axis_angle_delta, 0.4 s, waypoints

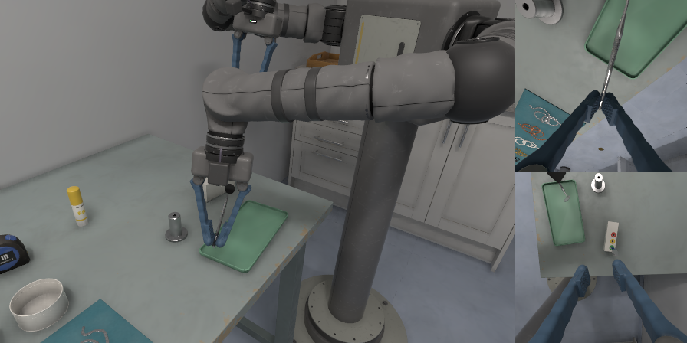R 445 -86 287, 22 4 -97, 56 -83 9, 36. L 636 160 92, 20 16 -97, -81 58 -8, 4. Camera 807 587 491, -45 -75 -49, -87 50 3

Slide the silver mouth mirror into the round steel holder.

right position: 5.5 3.6 -1.6; rotation: 0.21 -0.73 -0.65 21.0
left position: 1.1 -4.5 0.3; rotation: -0.89 0.33 0.32 27.2; gripper: 0.0
